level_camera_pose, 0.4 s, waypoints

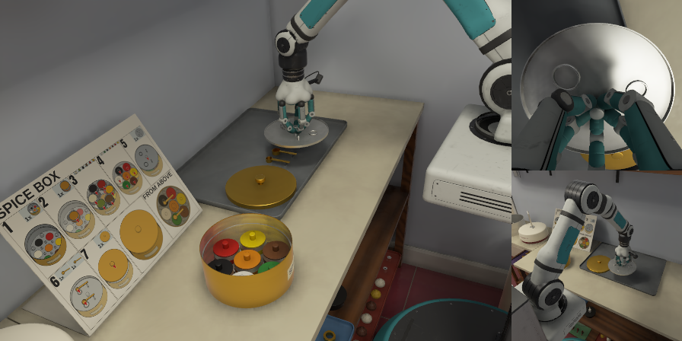R 65 602 1180, 0 100 0, -27 0 -96, 12, tips 0 -14 146, 14 -5 146, 8 11 146, -8 11 147, -13 -4 146. Base. Camera 708, -5 53 85, 100 9 0
R516651545500600500473500404012t500500500i500500500m500500500r500500500l500500500 B500500500

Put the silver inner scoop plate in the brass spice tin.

R509649521500600500435500424000t500513493i483505489m489486490r511484489l517505489
